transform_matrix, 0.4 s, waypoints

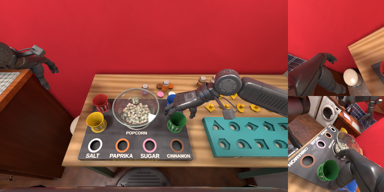R 323 -152 1008, 0 0 -100, 4 100 0, 86, tips 15 -4 124, 24 97 126, 6 97 125, -10 40 66, -22 39 59. L 451 400 1109, 0 0 -100, -99 -17 0, 86, tips 15 3 125, 24 -98 125, 6 -97 125, -10 -40 66, -21 -39 59. Base. Head 0 52. Camera 67 1 1472, 62 0 -78, 0 -100 0
right matrix: -0.999 0.037 -0.004 0.323 0.037 0.999 -0.001 -0.152 0.004 -0.001 -1.000 1.008; gripper: 0.086; thumb: 0.015 -0.004 0.124; index: 0.024 0.097 0.126; middle: 0.006 0.097 0.125; ring: -0.010 0.040 0.066; little: -0.022 0.039 0.059
left matrix: 0.171 -0.985 -0.003 0.451 -0.985 -0.171 -0.003 0.400 0.003 0.003 -1.000 1.109; gripper: 0.086; thumb: 0.015 0.003 0.125; index: 0.024 -0.098 0.125; middle: 0.006 -0.097 0.125; ring: -0.010 -0.040 0.066; little: -0.021 -0.039 0.059
base: 0.000 0.000 0.000
head: 0.000 0.901

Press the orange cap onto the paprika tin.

right matrix: -0.999 0.046 -0.001 0.329 0.046 0.999 -0.001 -0.152 0.001 -0.001 -1.000 1.011; gripper: 0.080; thumb: 0.015 0.000 0.124; index: 0.024 0.092 0.126; middle: 0.006 0.093 0.125; ring: -0.010 0.040 0.065; little: -0.021 0.039 0.059
left matrix: 0.171 -0.985 -0.003 0.451 -0.985 -0.171 -0.004 0.400 0.003 0.004 -1.000 1.109; gripper: 0.085; thumb: 0.014 0.003 0.124; index: 0.024 -0.097 0.125
head: 0.000 0.900
